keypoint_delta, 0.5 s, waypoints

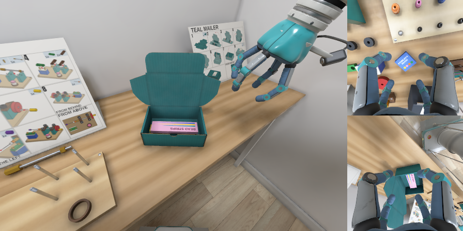R 179 152 270, -29 95 12, -85 -20 -49, 69, tips 0 -41 123, 41 0 123, 0 41 123, -41 0 123. L -758 269 -120, 1 100 -1, -38 -1 -92, 77, tips 0 45 123, 45 0 123, 0 -45 123, -45 0 123. Base. Head 1 43. Camera 1169, 0 69 73, 100 0 0

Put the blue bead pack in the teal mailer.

R500500500504501502496499498t500499500i500500500m500500500r500500500 L491549510499500506501500495t500500500i501500500m500499500 B500500500 E500500
